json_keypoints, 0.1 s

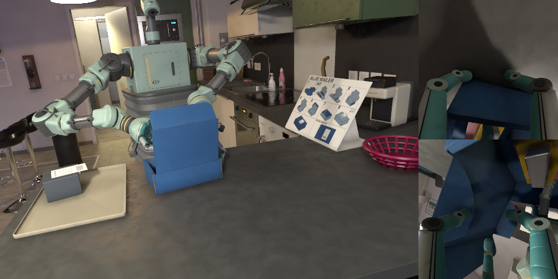R 549 -165 159, 71 60 -36, -57 79 20, 70, tips 0 -45 147, 37 21 147, -37 21 147. L 486 7 19, 5 6 -100, 74 67 8, 63, tips 0 42 147, 35 -21 146, -30 -19 146. Base. Camera 1443 -477 451, -85 43 -30, 48 87 -9
{"right": {"points": [463.2, -237.9, 202.0, 574.6, -201.4, 149.9, 522.6, -129.5, 167.7], "thumb": [0.0, -44.8, 146.5], "index": [36.8, 21.3, 146.7], "middle": [-36.7, 21.1, 146.6]}, "left": {"points": [480.1, -0.6, 138.9, 516.5, 35.1, 22.6, 455.3, -20.7, 16.0], "thumb": [0.0, 42.2, 147.2], "index": [35.0, -21.4, 146.4], "middle": [-30.2, -18.6, 146.2]}, "base": [0.0, 0.0, 0.000]}

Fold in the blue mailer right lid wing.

{"right": {"points": [441.1, -264.9, 200.6, 566.6, -238.3, 144.5, 472.7, -131.8, 170.6], "thumb": [0.0, -81.8, 141.5], "index": [59.8, 34.3, 146.7], "middle": [-59.7, 34.1, 146.6]}, "left": {"points": [481.1, 1.1, 128.6, 527.0, 49.4, 14.1, 444.3, -25.7, 4.2], "thumb": [0.0, 46.2, 146.2], "index": [41.0, -23.4, 146.4], "middle": [-59.2, -35.6, 146.2]}}
